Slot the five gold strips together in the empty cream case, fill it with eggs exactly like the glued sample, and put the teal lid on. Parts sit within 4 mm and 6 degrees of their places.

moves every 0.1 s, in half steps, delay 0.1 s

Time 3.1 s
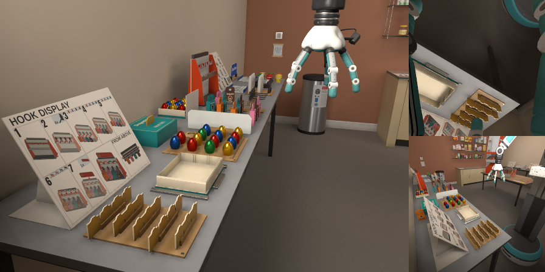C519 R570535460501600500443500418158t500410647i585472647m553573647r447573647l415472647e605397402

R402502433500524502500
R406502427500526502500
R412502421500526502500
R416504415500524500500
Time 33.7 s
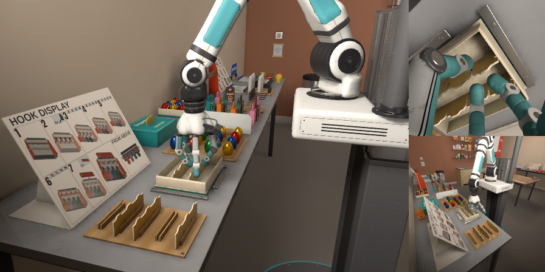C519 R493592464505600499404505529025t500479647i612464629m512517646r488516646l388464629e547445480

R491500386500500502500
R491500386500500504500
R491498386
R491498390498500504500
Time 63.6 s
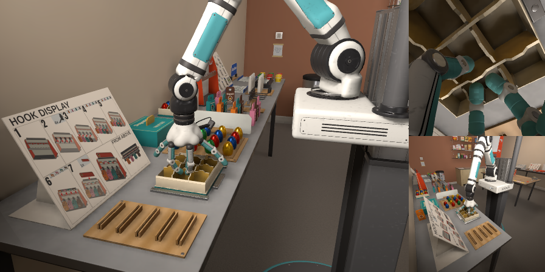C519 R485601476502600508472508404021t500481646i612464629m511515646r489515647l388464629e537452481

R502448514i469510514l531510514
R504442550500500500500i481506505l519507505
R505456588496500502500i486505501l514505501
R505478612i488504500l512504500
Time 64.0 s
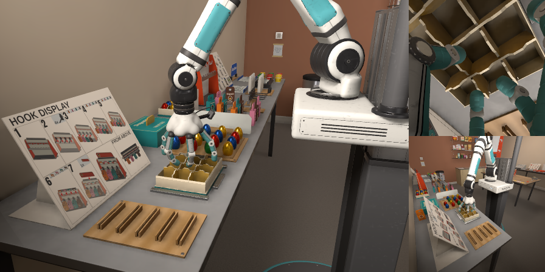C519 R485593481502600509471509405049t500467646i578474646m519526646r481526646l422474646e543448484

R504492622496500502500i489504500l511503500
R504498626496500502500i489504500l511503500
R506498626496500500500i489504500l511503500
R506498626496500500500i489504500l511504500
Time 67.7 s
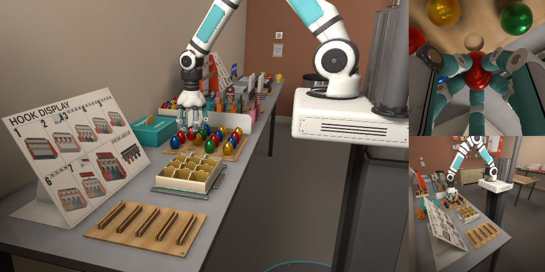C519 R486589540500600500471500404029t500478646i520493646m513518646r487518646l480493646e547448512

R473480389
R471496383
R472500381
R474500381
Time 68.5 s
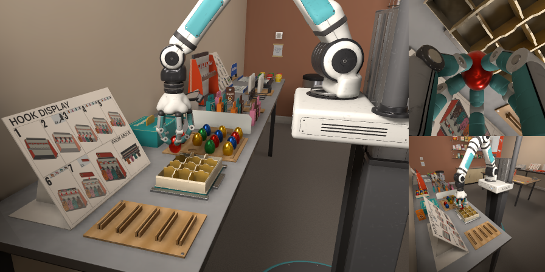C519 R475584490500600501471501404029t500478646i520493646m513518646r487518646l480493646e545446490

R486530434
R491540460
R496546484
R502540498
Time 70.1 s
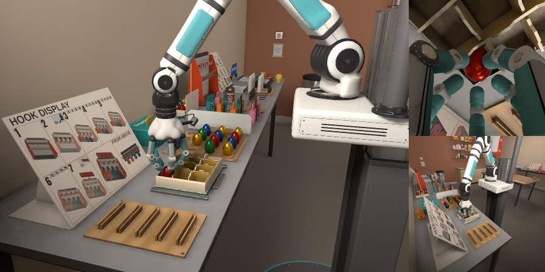C519 R472597474500600500471500404037t500472646i523492647m516521646r485521646l477492646e535455482

Ri502500500r498502500l498500500
Ri502500500m502503501r498503500l497500500
Ri503499500l497499500
Rt500499500l497499500
Ri503499500m500501500l497499500
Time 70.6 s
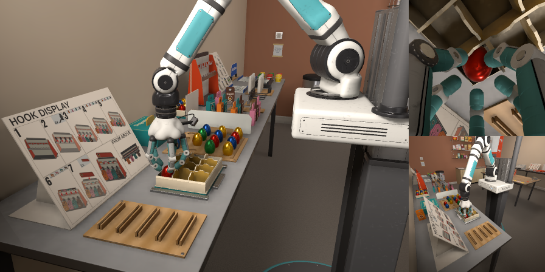C519 R472597474500600500471500404043t500470646i526492647m518524647r483523646l474492646e535455482

hold
Rr499501500
R502488502t500497500i504499500m502502500r498503500l497499500
R504472504i503499500
R517464519
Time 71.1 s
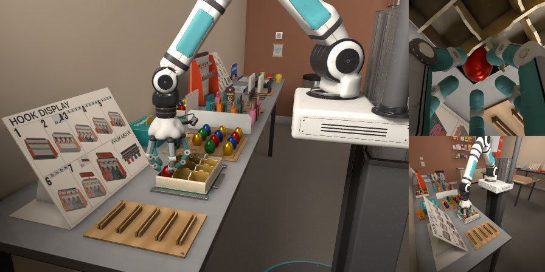C519 R472597474500600500471500404045t500469646i529491647m518525647r482524646l471491646e535454483

R537468541m501501500
R556478566
R570488580
R577494588
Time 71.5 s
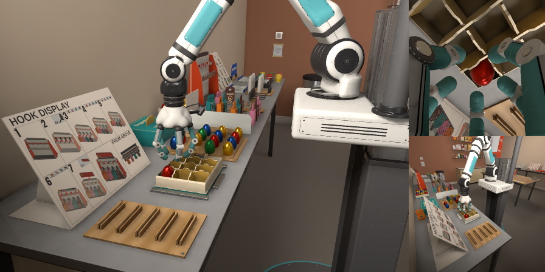C519 R476591480500600500472500404050t500467646i531490647m520527647r480527646l469490646e542448487

R581498592
R583500595
R583498595
R581498594
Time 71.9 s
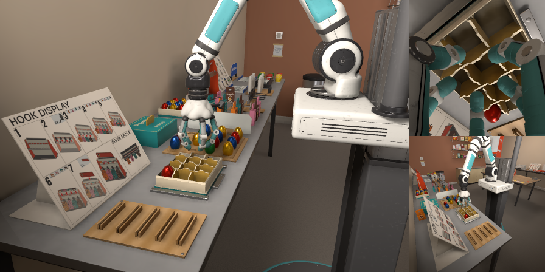C519 R495590503500600499471499404051t500467646i531490647m520527647r480527646l468490646e552442496

R581500594
R577502590
R570504580
R554512562502500498500
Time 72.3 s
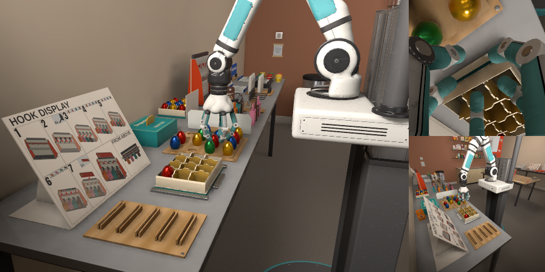C519 R512590523500600499471499404051t500467646i531490647m520527647r480527646l468490646e560439504

R537518543
R521516525
hold
hold
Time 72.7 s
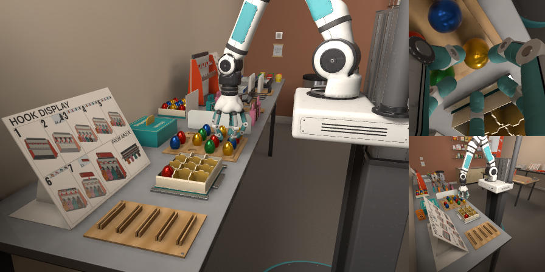C519 R521593533500600500471500404051t500467646i531490647m520527647r480527646l468490646e561440510

hold
R502500500
R502504500t500501500i498501500m498498500r501499500l502500500
R502520500t500504500i495502500m497496500r503496500l504501500
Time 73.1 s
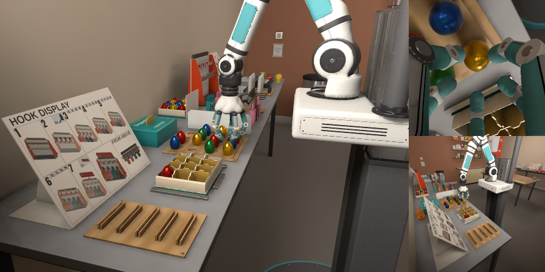C519 R521594533500600500471500404051t500467646i531490647m520527647r480527646l468490646e561440510

R502536500m497496500l504501500
R500540502t500504500i495502500m497496500r503496500l504502500
R500532502t500504500i495501500m497496500r503496500l504502500
R502516500t500504500i495501500m497496500r503496500l504502500
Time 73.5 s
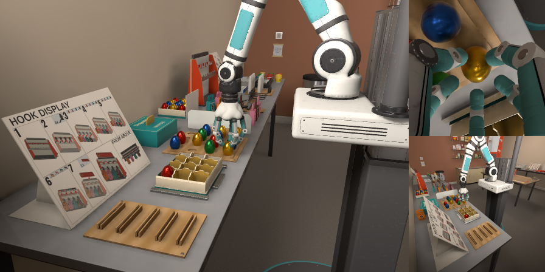C519 R521599533501600500471500404043t500470646i527491647m517523647r483524646l472491646e555444513

Rt500504500i495501500m497496500r503496500l505501500
Rt500504500i495502500m497496500r503496500l505501500
Rt500504501i495502500m496495500r503496500l505501500
R502496500t500500501i498501499m499499499r501499499l501500499
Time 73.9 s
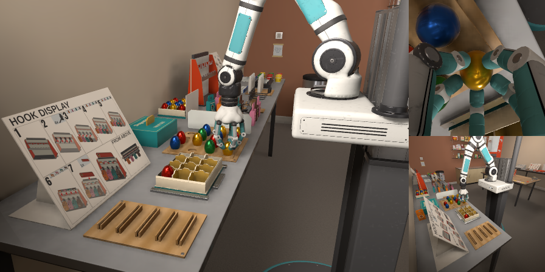C519 R521602533500600500471500404032t500475646i522492647m514519647r486519647l477492647e553445514

R502480500t500503498i494502497m496495497r503495497l505502497
R500462498t500506496i490504494m494491494r506492495l510503495
R496440492t500509495i487504493m492489493r508490494l513504494
R489428480t500508496l512504494
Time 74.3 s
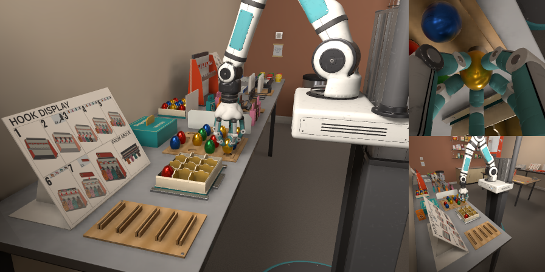C519 R521600533500600500471500404030t500476647i521493647m513518647r486518647l478493646e557443512

R472434449
R454450421i489504494
R441472404m492491494
R437490396
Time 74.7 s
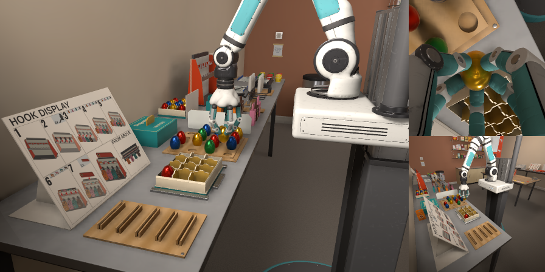C519 R515585523500600501471501404028t500477646i520493646m513517646r487518646l479493646e566437501

R435500394
R435500394
R435500394
R437502394
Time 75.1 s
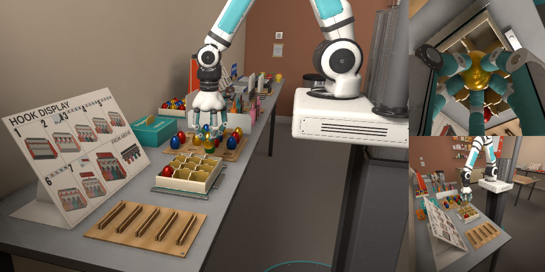C519 R501583499501600501471501404028t500477646i520493646m513517646r487518646l479493646e560438493

R443504402
R449510412
R458524429
R470538449
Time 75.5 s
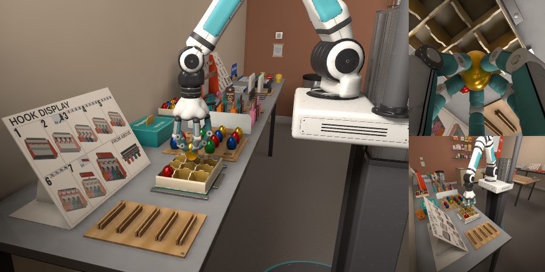C519 R488585478501600501471501404028t500477646i520493646m513517646r487518646l479493646e551443485

R483546473
R496546492
R502536500
R502522502
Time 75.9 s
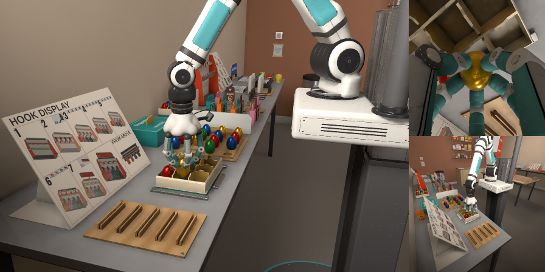C519 R484594470501600501471501404028t500477646i520493646m513517646r487518646l479493646e542449481

R502510502
hold
hold
Rt500504498i493502497m495494497r505494497l507502497
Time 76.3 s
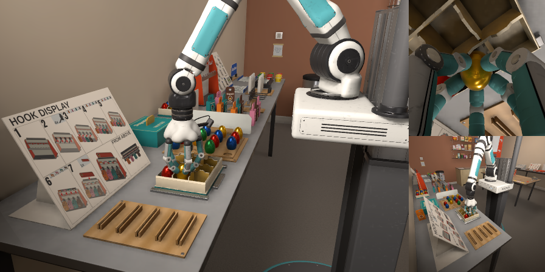C519 R484598470500600500471500404029t500477646i520493646m513517646r487518646l479493646e540451480

Rt500497499i502499500m501502500r499502500l498499500
hold
Rt500497500i502500500m501502500r499502500l498499500
Rt500495500i503500500m501502500r499502500l498500500
Rt500496501l498499500
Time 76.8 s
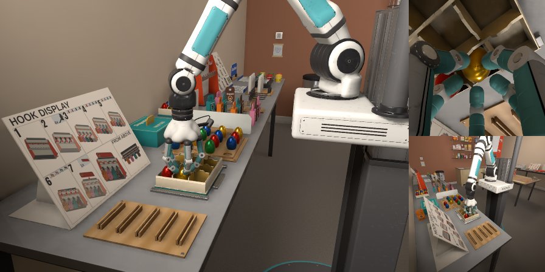C519 R484598470500600500471500404034t500474645i522492646m514519646r486520646l476492646e540450480

Ri502499500m501502500r498502500l498499500
Rt500499501i502499500m501502500l497499500
Ri502499500m501502500r498502500l497499500
Ri503499500m502502500r498503500l497499500
Ri503499500m502502500
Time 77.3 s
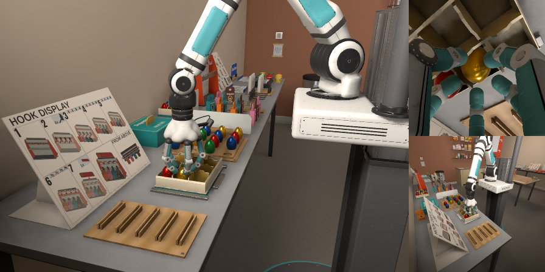C519 R484598470500600500471500404040t500470646i525492646m515521646r484522646l473491646e540450480

Ri503499500m502502500
Rm502502500
R502496502t500498500i503499500m502503500r499502500l498500500
R502482502t500497500i504499500m502503500r498503500l497499500
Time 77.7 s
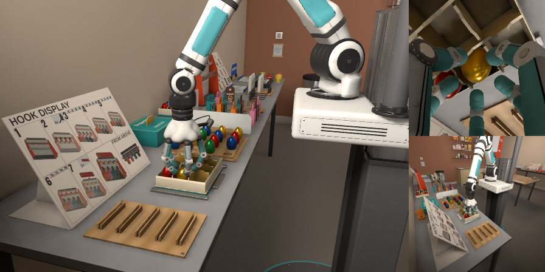C519 R484598470500600500471500404044t500470646i529491646m518524646r482524646l471491646e540450480

R504468508i503499500
R511464530
R520470559
R529482585
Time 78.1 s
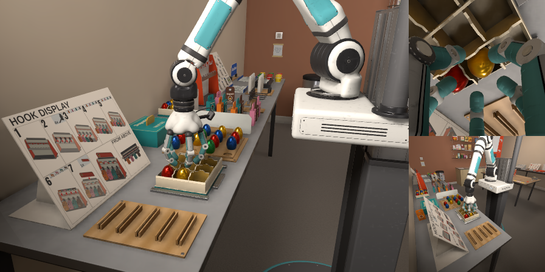C519 R485592475500600500471500404050t500467646i532490646m519526647r480527646l469490646e544447482

R535492601
R537496609
R539496613
R541498615
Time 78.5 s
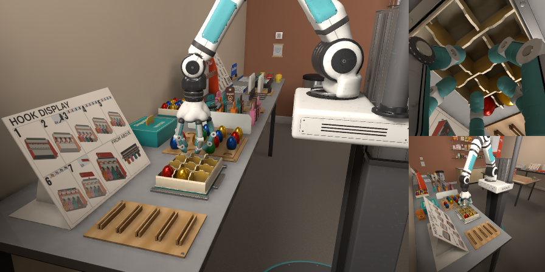C519 R492590497500600500471500404050t500467646i532490646m519526647r480527646l468490646e549444492

R539498615
R539500615
R539500615
R539500615
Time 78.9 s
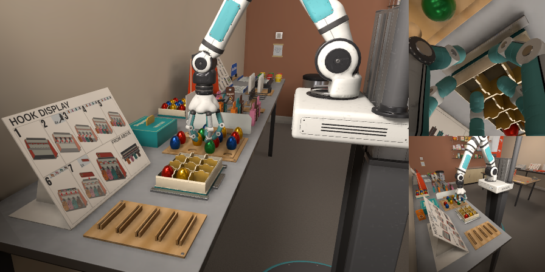C519 R499590522500600499471499404050t500467646i532490646m519526647r480527646l468490646e553443503

R539500613
R535502603
R531506589
R522514565
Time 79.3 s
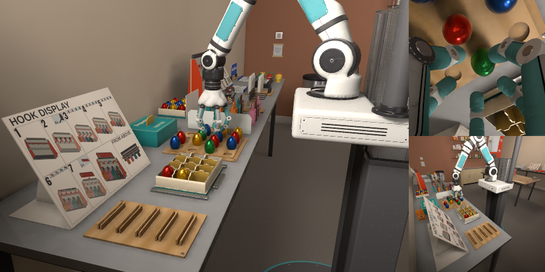C519 R507591546500600499471499404050t500467646i532490646m519526647r480527646l468490646e556444514

R515520540
R505512520
hold
hold
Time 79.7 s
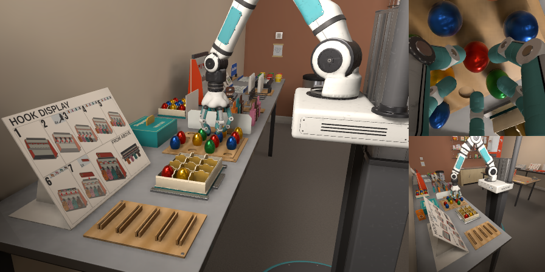C519 R509594554500600500471500404050t500467646i532490646m519526647r480527646l468490646e555446520

hold
hold
hold
R500518500t500503500i497501500m498497500r502497500l503501500
R500536500t500504500i496501500m497496500r503496500l504501500
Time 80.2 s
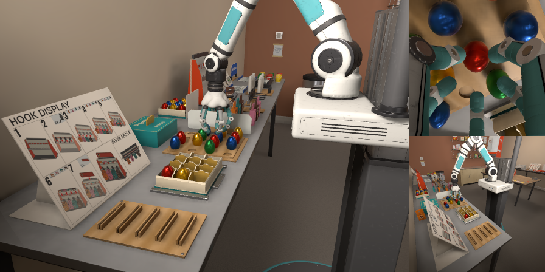C519 R509594554500600500471500404050t500467646i532490646m519526647r480527646l468490646e555446520

R500542500t500504500
R500534500t500504500i496502500m497496500r503496500l504501500
R500518500t500504500i496502500m497496500r503496500l504502500
R502504500t500504500i496502500m497496500r503496500l504502500
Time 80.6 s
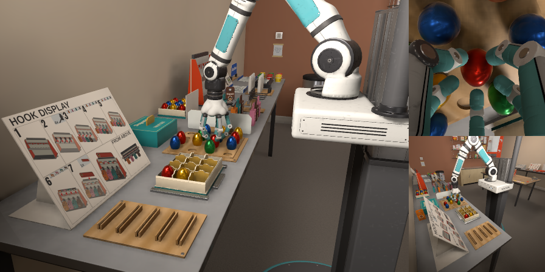C519 R509602554501600500471500404041t500471646i528491646m517523647r483523647l472491646e549451523

Rt500504500i495501500m497496500r503496500l504502500
Rt500504500i495501500m497496500r503496500l504501500
R502496500t500500501i495501500m498498500r503496500l504501500
R502482500t500499500i498501500m500500499r500499500l505501500
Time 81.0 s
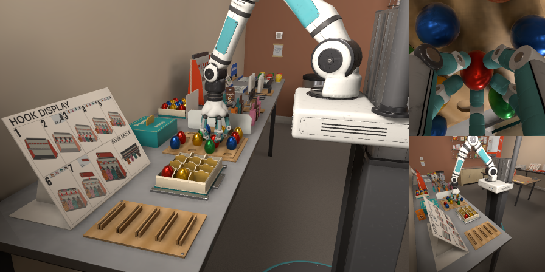C519 R509603554500600500471500404032t500475647i523493647m514519647r486519647l477493647e549451524

R502462498t500503499i497501499m497496498r502497498l503501499
R500440490t500507497i492503496m494492496r505493496l507502496
R497428478t500510496i488504494m492488494r508490494l511504494
R492432444i487504493m492489493r508489493l512504493
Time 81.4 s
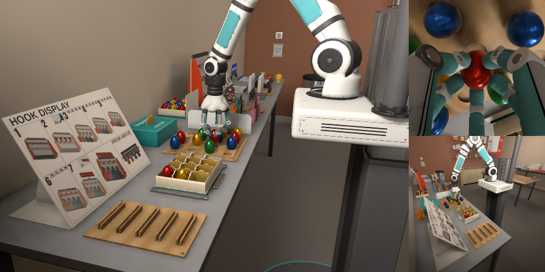C519 R509595553500600500471500404030t500476647i522493647m513518647r486518647l478493647e554447520

R487446410t500509496r508490494
R483470389l510504495
R482490379m492490494
R482498375
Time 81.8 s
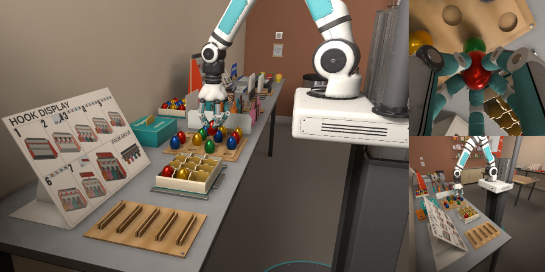C519 R506584539500600501471501404028t500477647i521493646m513517646r487517646l479493646e561440507

R482500375
R482500375
R480500375498500502500
R482500375
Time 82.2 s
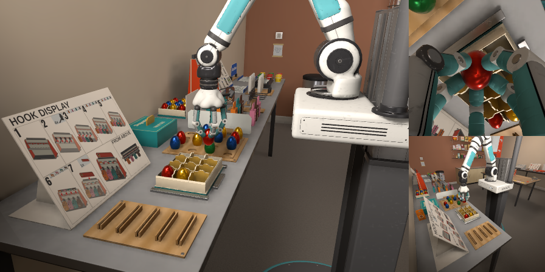C519 R502584511501600501471501404028t500477647i521493646m513517646r487517646l479493646e560438496

R482500377
R481502385
R483508397
R489522416
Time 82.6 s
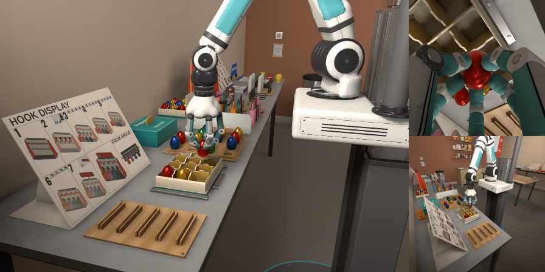C519 R498584484500600501471501404028t500477647i521493646m513517646r487517646l479493646e558439487

R490536436
R495546464
R498546488
R502538500
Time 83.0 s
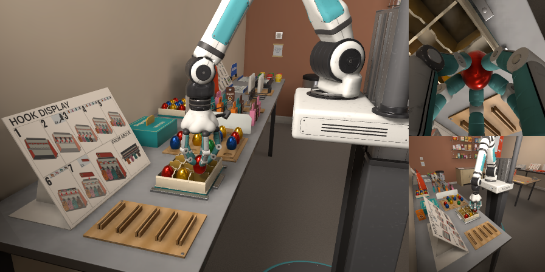C519 R495591467500600501471501404028t500477647i521493646m513517646r487517646l479493646e551444480

R502526502
R502512502
hold
hold
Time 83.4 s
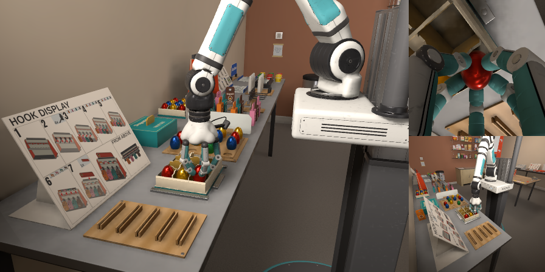C519 R495597467500600500471500404028t500477647i521493646m513517646r487517646l479493646e546447479

Rt500497499i502499500m501502500r499502500l498499500
hold
Rt500497499i502499500m501502500r499502500l498499500
Rt500496500i502499500m501502500r499502500l498500500
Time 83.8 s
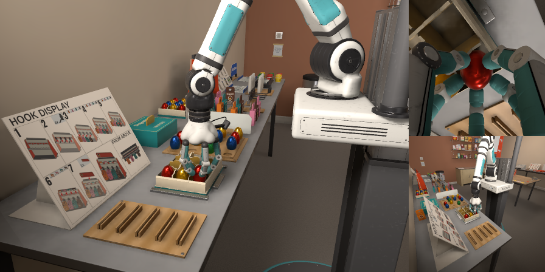C519 R495598467500600500471500404033t500474646i523492647m514519647r486519646l477492646e546447479

Rt500496501i502499500m502502500l498500500
Ri502499500r499502500l498499500
Ri502500500m502502500r499502500l498499500
Ri503500500r499502500l497499500
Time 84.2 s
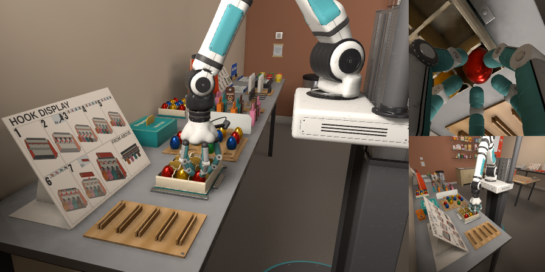C519 R495597467500600500471500404038t500470646i525492646m515521646r485521646l475492646e546447479

Ri503499500m502502500r498502500l497499500
Ri503499500m502503500r498503500l497499500
hold
hold
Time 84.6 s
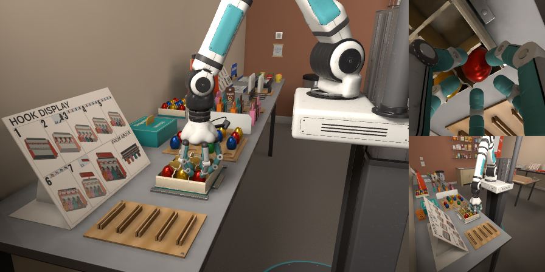C519 R495597467500600500471500404042t500470647i528491646m517523646r483523646l473491646e546447479

hold
hold
hold
R502496500l499500500
R502482502t500497500i503499500m502503500r498503500l497499500
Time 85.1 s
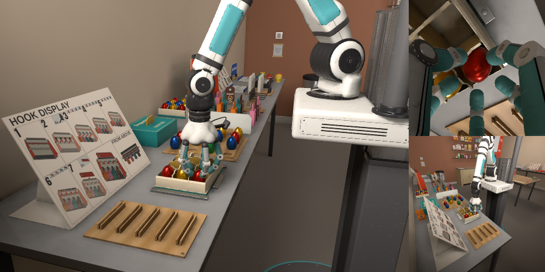C519 R495598467500600500471500404044t500470647i529491647m518524646r482524646l472491646e546447479

R502468508
R495466532
R486472558
R477482583
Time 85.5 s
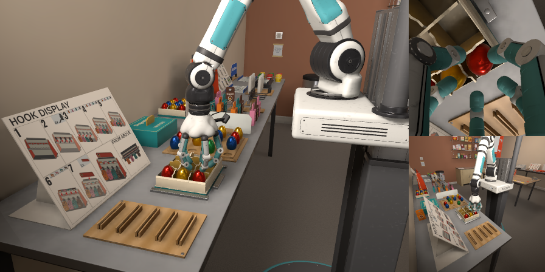C519 R495592469500600500471500404050t500467647i531490647m520527647r481527646l469490646e549444481

R473490599
R471496609
R471498613
R471498615
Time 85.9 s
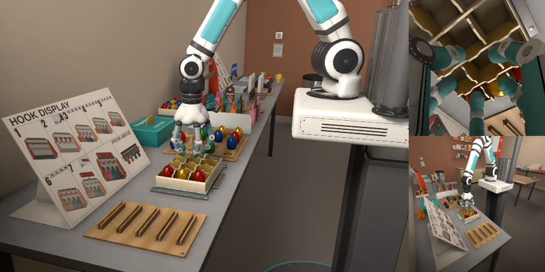C519 R488590490500600500471500404051t500467647i532490647m520527647r480527647l469490646e548444490

R471498615
R471500615
R469498615
R469498613
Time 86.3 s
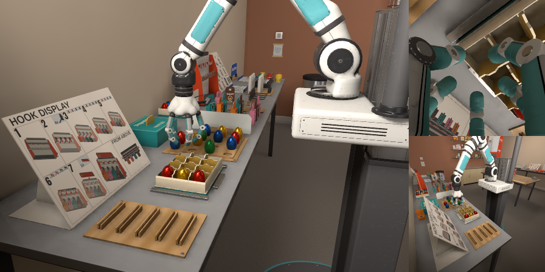C519 R481590515500600500471500404051t500467647i532490647m520527647r480527647l469490646e544448501

R471500611
R475504601
R477506587
R484514564
